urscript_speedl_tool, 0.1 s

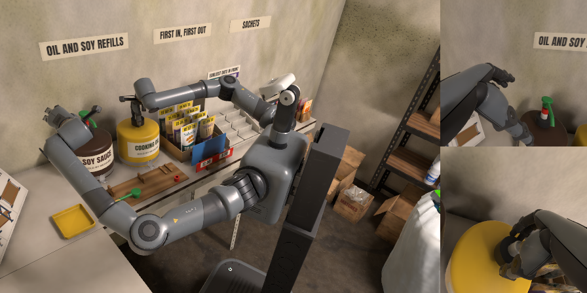R -288 749 1238, -1 100 0, -36 -1 93, 59, tips 16 8 124, 27 83 125, 6 83 125, -14 42 57. L -434 593 926, -3 65 76, 90 35 -26, 96, tips 17 13 122, 29 -106 123, 6 -107 125, -18 -107 121. Base. Camera 957, 6 57 82, 99 -11 0

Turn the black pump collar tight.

speedl(in_tool([-0.002, -0.005, 0.001, 0.05, 0.01, -2.00]), a=5) # right
rq_move(85) # right
set_thumb([0.000, 0.000, 0.000]) # right
set_index([0.000, 0.000, 0.000]) # right
set_middle([0.000, 0.000, 0.000]) # right
set_ring([0.000, -0.002, 0.009]) # right
speedl(in_tool([0.000, 0.000, 0.000, 0.00, 0.00, 0.00]), a=5) # left
rq_move(0) # left
set_thumb([0.000, 0.000, 0.000]) # left
set_index([0.000, 0.000, 0.000]) # left
set_middle([0.000, 0.000, 0.000]) # left
set_ring([0.000, 0.000, 0.000]) # left
set_base([0.000, 0.000, 0.00])
